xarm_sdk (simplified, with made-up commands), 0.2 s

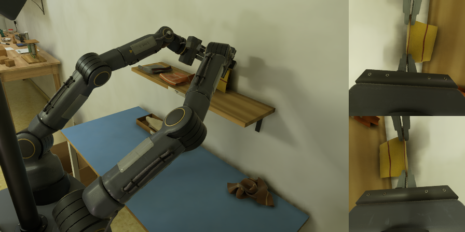R 761 -60 476, 81 39 -43, 47 0 88, 4. L 761 42 475, 81 -40 -43, -47 0 -88, 3. Base. Camera -75 -664 784, 60 64 -48, 75 -66 6
right.set_servo_cartesian([761.0, -59.6, 476.2, 116.1, -10.5, 110.7])
right.set_gripper_position(34)
left.set_servo_cartesian([761.4, 41.9, 475.2, -115.8, -10.9, -111.0])
left.set_gripper_position(25)
base.move(0.0, 0.0, 0.0)

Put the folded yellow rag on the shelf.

right.set_servo_cartesian([747.1, -60.8, 462.7, 118.2, -11.2, 110.3])
right.set_gripper_position(49)
left.set_servo_cartesian([747.9, 42.6, 462.8, -117.9, -11.2, -110.1])
left.set_gripper_position(0)
base.move(0.0, -0.2, 0.0)
